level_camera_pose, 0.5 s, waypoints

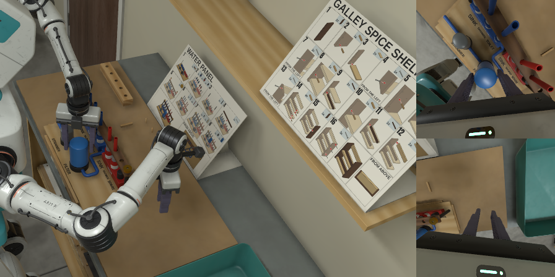R 60 1248 997, 0 100 0, 21 -1 -98, 32. L -222 1329 1263, 0 100 0, 100 0 0, 70. Base. Camera 1452, 11 69 71, 99 -15 0
R515812499500600500521499402032 L445832566500600500600500500070 B500500500

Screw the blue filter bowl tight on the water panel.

L444832566500600500600500500030
